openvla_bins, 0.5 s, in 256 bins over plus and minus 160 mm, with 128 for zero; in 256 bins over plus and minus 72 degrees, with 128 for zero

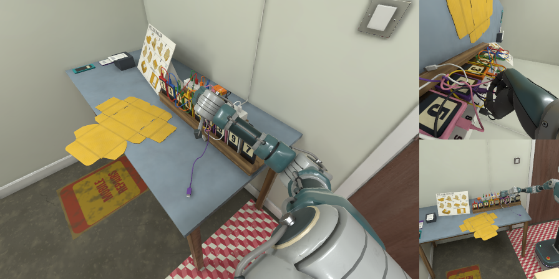R 7 -142 776, 49 -6 87, -80 -43 42, 0, tips 18 43 105, 19 58 107, 7 44 68, -10 40 60, -21 40 54. Base. Head -41 46. Camera 1445, 0 -69 -72

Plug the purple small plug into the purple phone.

130 132 131 129 127 129 0 128 131 126 129 124 127 128 129 125 128 129 126 127 129 126 128 128 128 128 128
